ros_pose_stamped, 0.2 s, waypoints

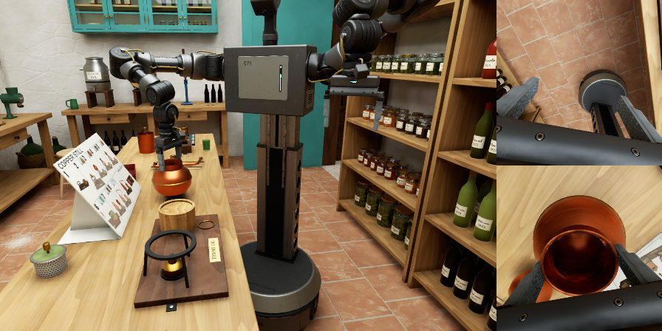R 384 -297 149, -1 0 -100, 100 -2 -1, 93. L 499 390 387, 0 0 -100, 0 -100 0, 110. Base. Camera 1315 467 542, -86 -39 -33, -41 91 -1
right_pose: {position: {x: 0.3838, y: -0.2967, z: 0.1492}, orientation: {x: -0.714, y: -0.700, z: 0.004, w: 0.003}}
right_gripper: {position: 0.0930}
left_pose: {position: {x: 0.4986, y: 0.3897, z: 0.3870}, orientation: {x: -1.000, y: 0.000, z: 0.000, w: 0.000}}
left_gripper: {position: 0.1100}
base: {forward: 0.0000, left: 0.0000, turn_left: 0.000}

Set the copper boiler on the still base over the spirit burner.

right_pose: {position: {x: 0.4229, y: -0.2868, z: 0.1786}, orientation: {x: -0.714, y: -0.700, z: 0.002, w: 0.001}}
right_gripper: {position: 0.0830}
left_pose: {position: {x: 0.4981, y: 0.3903, z: 0.3869}, orientation: {x: -1.000, y: 0.000, z: 0.000, w: 0.000}}
base: {forward: 0.0001, left: 0.0000, turn_left: 0.001}
